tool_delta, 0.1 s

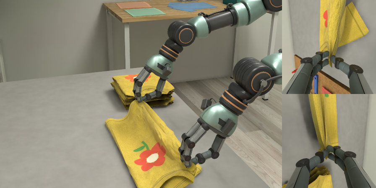R -6 491 1146, -54 82 -19, -80 -57 -19, 0, tips 0 -10 145, 12 1 146, -12 3 146. L 107 490 783, -57 81 -12, 78 58 25, 1, tips 0 12 145, 12 -7 148, -12 -6 147. Base. Camera 1379, 0 39 92, 100 1 0

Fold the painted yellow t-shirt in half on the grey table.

R499488502502499500500t500527484i500479488m500479488 L499514501497499501499t500472484i500526486m500523487 B500500500
